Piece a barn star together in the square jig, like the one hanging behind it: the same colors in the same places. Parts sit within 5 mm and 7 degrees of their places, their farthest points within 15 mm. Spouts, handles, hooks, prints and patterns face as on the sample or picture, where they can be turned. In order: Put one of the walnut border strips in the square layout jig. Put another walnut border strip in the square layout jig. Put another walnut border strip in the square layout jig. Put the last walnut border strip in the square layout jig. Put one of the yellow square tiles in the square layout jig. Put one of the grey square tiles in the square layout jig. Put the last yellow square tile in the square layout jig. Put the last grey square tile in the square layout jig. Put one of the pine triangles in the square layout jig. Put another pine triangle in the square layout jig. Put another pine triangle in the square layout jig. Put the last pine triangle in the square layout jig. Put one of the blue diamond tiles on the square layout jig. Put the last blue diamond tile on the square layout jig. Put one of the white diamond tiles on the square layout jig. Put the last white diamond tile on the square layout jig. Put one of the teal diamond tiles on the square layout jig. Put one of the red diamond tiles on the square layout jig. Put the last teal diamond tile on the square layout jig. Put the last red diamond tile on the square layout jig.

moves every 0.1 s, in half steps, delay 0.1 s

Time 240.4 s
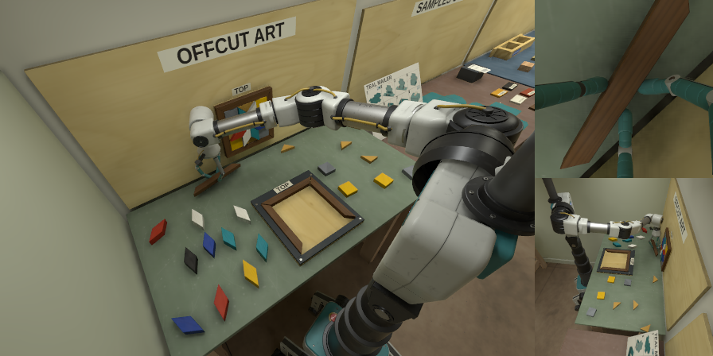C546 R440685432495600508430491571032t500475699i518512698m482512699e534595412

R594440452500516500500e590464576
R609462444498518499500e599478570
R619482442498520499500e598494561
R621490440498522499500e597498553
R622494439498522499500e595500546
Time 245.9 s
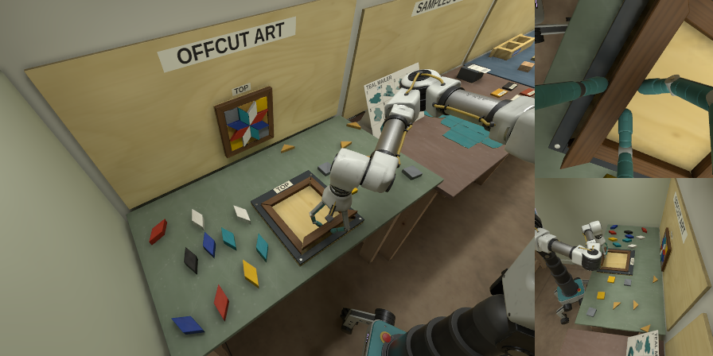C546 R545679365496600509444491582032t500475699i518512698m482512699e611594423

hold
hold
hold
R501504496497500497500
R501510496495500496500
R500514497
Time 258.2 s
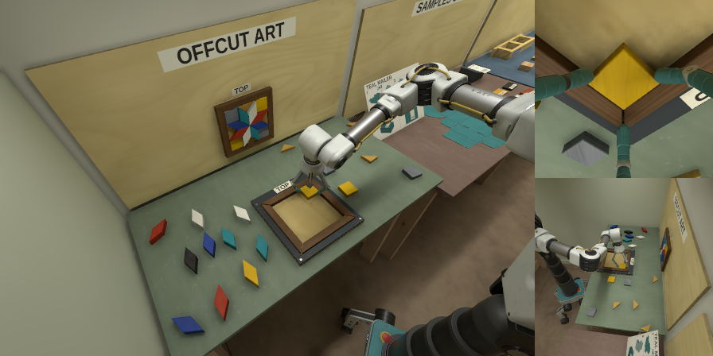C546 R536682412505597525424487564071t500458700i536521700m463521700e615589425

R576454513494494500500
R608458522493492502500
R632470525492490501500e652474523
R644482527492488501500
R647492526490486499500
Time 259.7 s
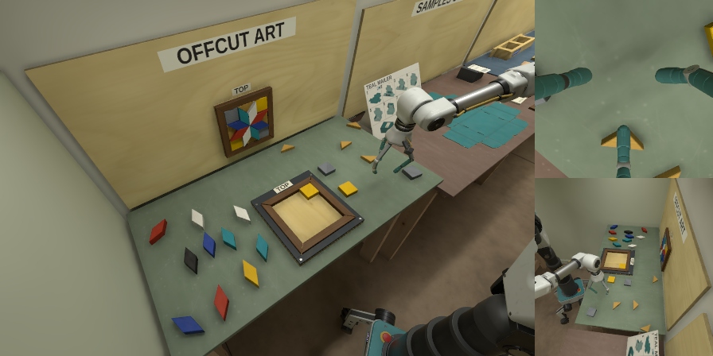C546 R612674428499600508411496546073t500457699i537522700m462521700e698577414

R645502528491488498500e601476408
R641518527493488499500e582480415
R632534525493490499500e560480430
R605542519494492498500e542486452
R573536513496494499500
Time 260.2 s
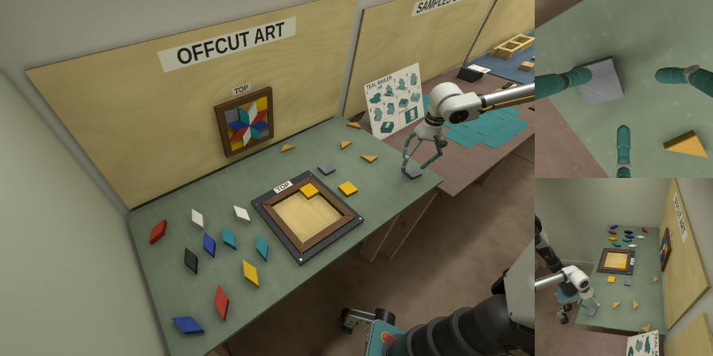C546 R642679434499600501408499538073t500457699i537522700m462521700e720572394

R539522507
hold
hold
hold
hold
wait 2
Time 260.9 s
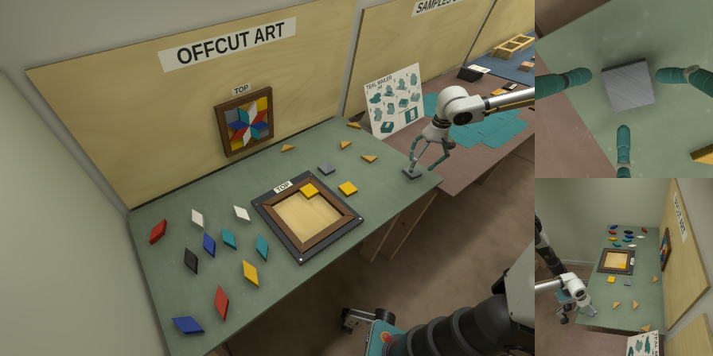C546 R648682435499600500407500537073t500457699i537522700m462521700e721571393

R497498497
R496498499
hold
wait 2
R500512497
R500524497
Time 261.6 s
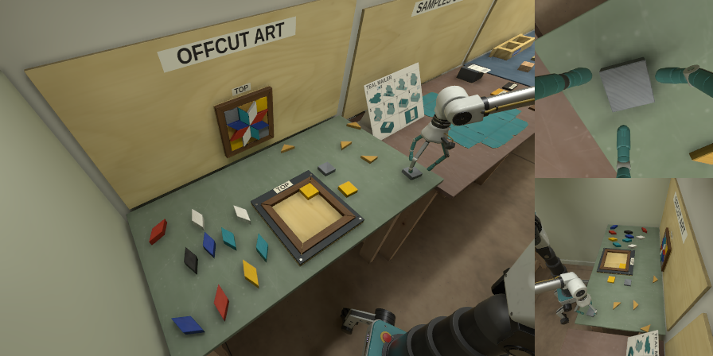C546 R647682435499600500407499537073t500457699i537522700m462521700e721571393

R500536497
R498538499t500503500i498498500m503499500
R500532497t500505500i496497500m505498500
R498524499t500505500i495497500
Rt500505500i495497500m505497500
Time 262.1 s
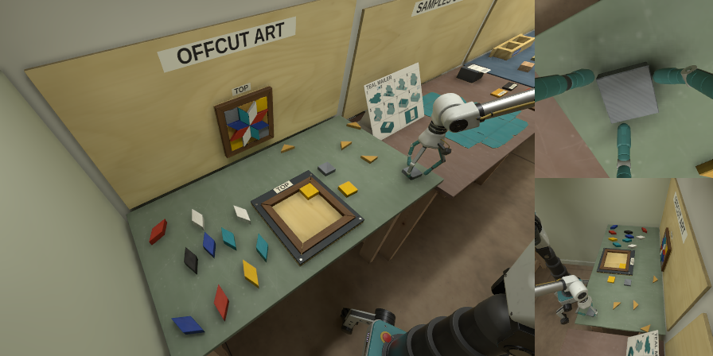C546 R647689435500600500407500537065t500461700i534519700m466520700e718571396

Rt500505500i496498500m505497500
Rt500504499i495497499m505497499
Rt500505499i494496498m506496498
hold
hold
Rm505496499
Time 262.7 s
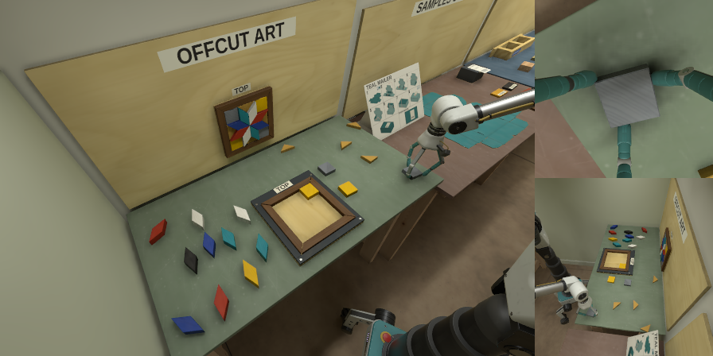C546 R647690435500600500407500537062t500462699i532519699m468519699e718572396

R498496496
R498482496e505502494
R495468496e509502489
R482456493e505502494
R463452484e496506505
R431448472
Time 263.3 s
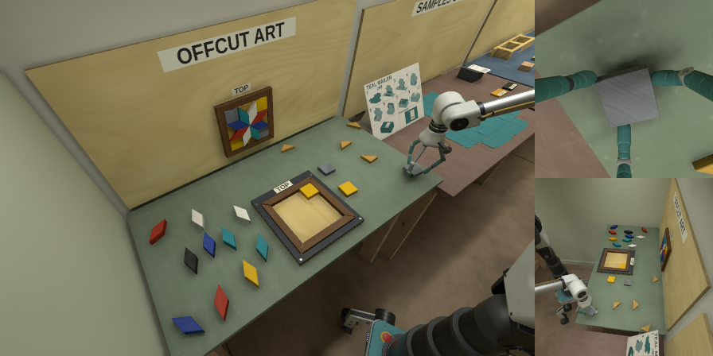C546 R646686434499600500407499537062t500462699i532519699m468519699e719572395

R402448463
R380456455
R370468448
R366482444498498499500
R365490442
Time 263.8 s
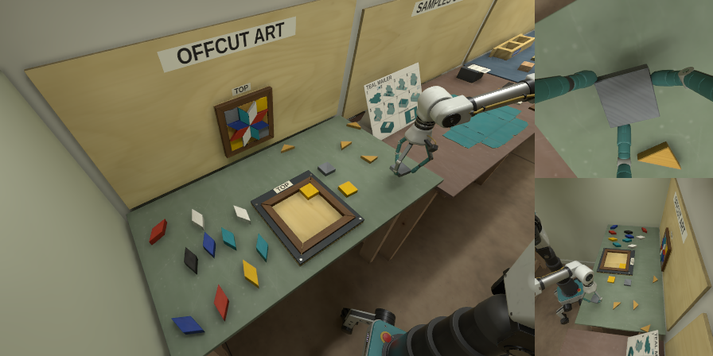C546 R626677427500600500407500537062t500462699i532519699m468519699e712573403

R367496440500496500500
R368496439500494500500
R368496436499490502500
R369498434499490502500
R370498433500490503500
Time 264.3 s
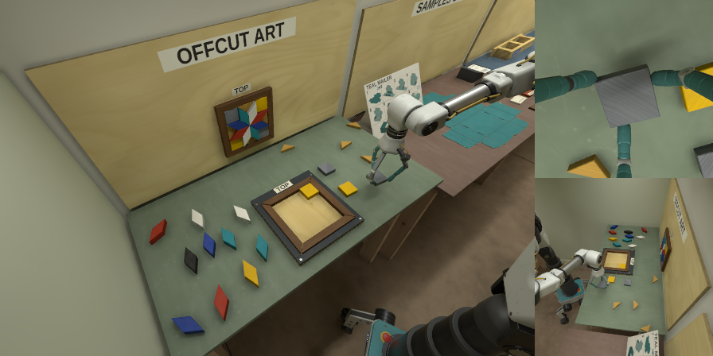C546 R596677413500600500405500532062t500462699i532519699m468519699e684579422

R373498430502490501500i495495499
R373498427502490501500e358514538
R375496424500490500500
R377496422499490502500
R381496418499490502500
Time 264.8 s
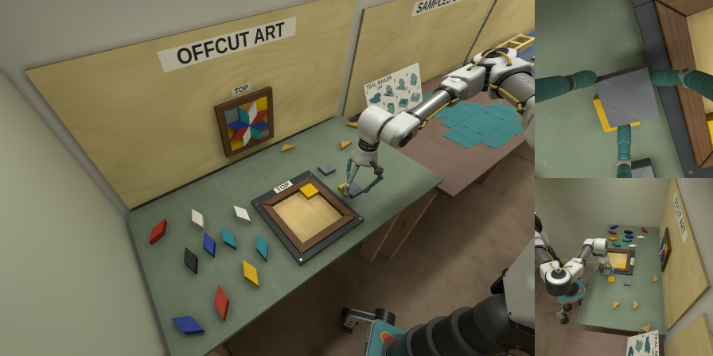C546 R571677399500600500403500526062t500462699i532518699m468519699e654582430

R383500415500490503500
R392506414502490501500
R416514429500492500500e389512488
R444518449
R472516471
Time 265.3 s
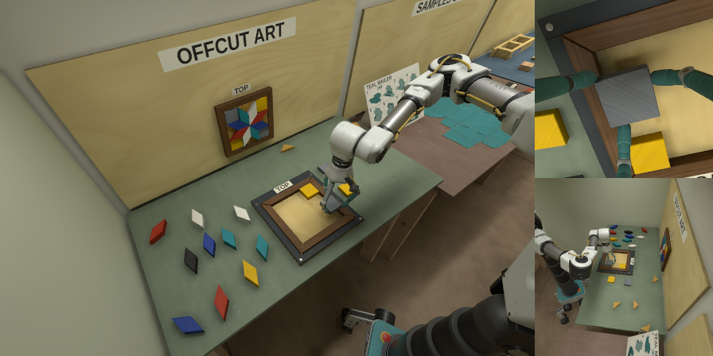C546 R551679384501600500402501520062t500462699i532518699m468519699e628585428

R491508486500498503500
R498502493
hold
R500498497500500500500i495497499m504495499
hold
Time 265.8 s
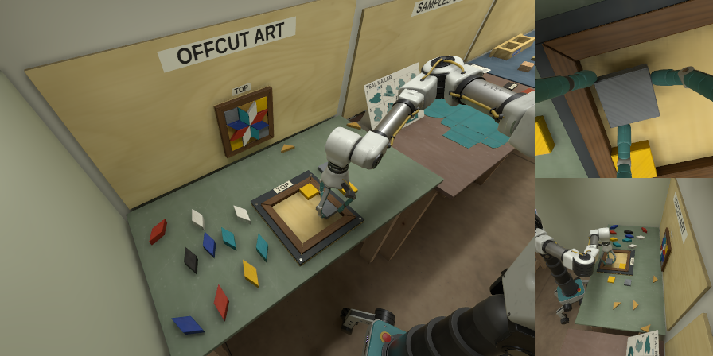C546 R549680383499600500402499519062t500462699i532518699m468519699e626586428

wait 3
R503496497
hold
Ri496495499m505496499
R503498497
R503498497
hold
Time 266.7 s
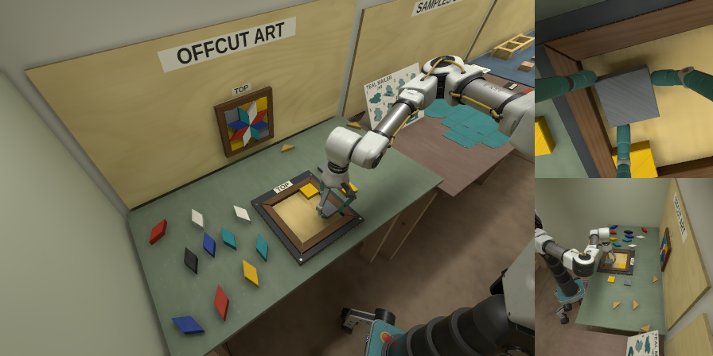C546 R549680383500600500402500519062t500462699i532518699m467519699e626586428

hold
R500510497500502500500
R500522497498502499500
R498530496
R500532497
R500526497500502500500
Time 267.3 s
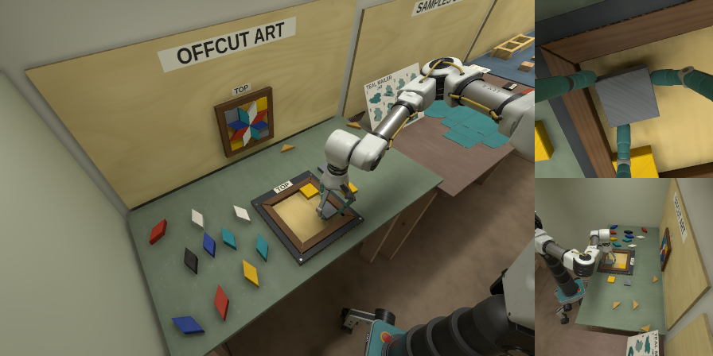C546 R549683383500600499402501520062t500462699i532518699m467519699e626587428

R501518498t500504500i497497500m504497500
Rt500501500i499499500m501499500
R500502497t500499500i501500500m499500500
Rt500499500i501501500m499501500
Rt500498500i502501500m498501500
